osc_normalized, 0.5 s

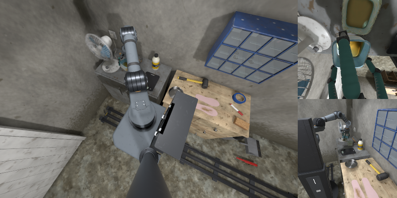R 512 -454 117, 25 18 -95, -77 -56 -31, 105. Camera -34 114 914, 18 -37 -91, -90 -43 0

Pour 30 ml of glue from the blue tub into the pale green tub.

[0.094, -0.171, 0.040, 0.104, -0.202, -0.466, -0.51]
